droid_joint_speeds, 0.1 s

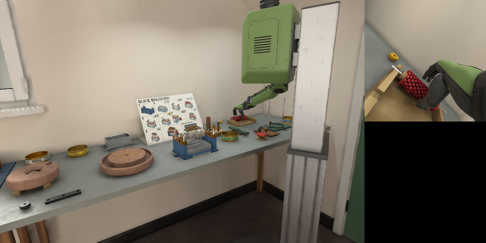R joints -5 53 53 -9 48, 413 -702 52, 20 -40 -89, 83 -41 37, 57, tips 15 11 124, 24 83 126, 7 83 126, -10 40 66. Torso joints 793. Base. Camera -152 845 438, 57 -79 -25, -82 -57 -5

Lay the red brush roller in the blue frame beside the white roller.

[0.19, -0.12, -0.30, 0.22, -0.17, 0.41, 0.000, 0.000, 0.000, 0.000, 0.000, 0.000, 0.000, 0.000, 0.000, 0.000, 0.000, 0.000, 0.000, 0.000, 0.000, 0.00]
